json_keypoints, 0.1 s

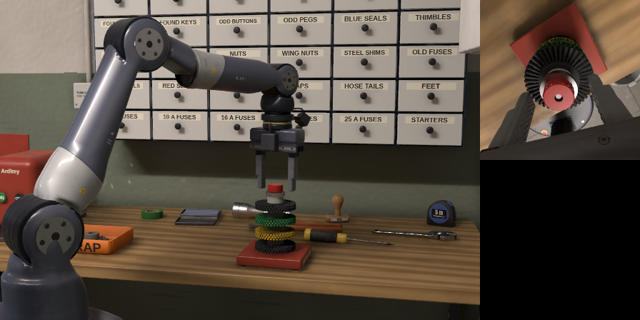R 517 -240 169, 0 1 -100, -6 -100 -1, 62. Camera -777 -782 406, 89 43 -13, 44 -90 0
{"arm": {"points": [516.9, -241.6, 289.3, 519.3, -199.7, 169.7, 514.2, -281.1, 168.9]}}

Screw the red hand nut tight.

{"arm": {"points": [516.0, -240.2, 302.4, 519.9, -180.8, 182.6, 512.5, -299.1, 182.3]}}
